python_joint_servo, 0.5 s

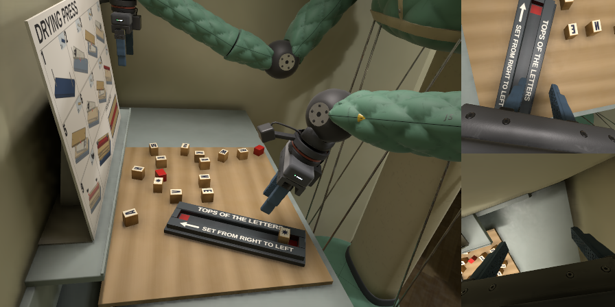R joints 32 -10 0 84 -9 -116 2, 852 -122 215, 0 0 -100, 0 -100 0, 110. L joints 7 70 -50 126 32 -56 44, 497 366 91, 33 -10 -94, -28 -96 0, 41. Torso joints 945. Camera 663 857 487, -13 -85 -51, -99 9 11
right.servo_j([0.551, -0.179, -0.008, 1.474, -0.163, -2.023, 0.028])
right.gripper.move(0.110)
left.servo_j([0.126, 1.222, -0.865, 2.203, 0.565, -0.986, 0.766])
left.gripper.move(0.041)
torso.move(0.945)

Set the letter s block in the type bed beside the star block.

right.servo_j([0.550, -0.179, -0.009, 1.478, -0.164, -2.024, 0.028])
left.servo_j([0.344, 0.904, -0.915, 2.097, 0.667, -1.370, 0.745])
